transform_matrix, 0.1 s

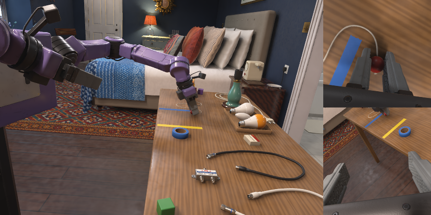R 348 37 248, 15 89 -44, 96 -24 -16, 94. L 512 562 19, 34 23 -91, 57 -82 0, 23. Base. Camera 719 -391 376, -33 88 -34, 92 38 7
right matrix: 0.245 0.957 0.154 0.348 0.394 -0.244 0.886 0.037 0.886 -0.156 -0.437 0.248; gripper: 0.094
left matrix: 0.748 0.571 0.338 0.512 0.521 -0.821 0.233 0.562 0.410 0.002 -0.912 0.019; gripper: 0.023
base: 0.000 0.000 0.000

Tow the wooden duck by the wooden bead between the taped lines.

right matrix: 0.244 0.957 0.154 0.348 0.396 -0.244 0.885 0.038 0.885 -0.155 -0.439 0.248
left matrix: 0.748 0.570 0.339 0.512 0.520 -0.821 0.235 0.560 0.412 0.000 -0.911 0.037; gripper: 0.000
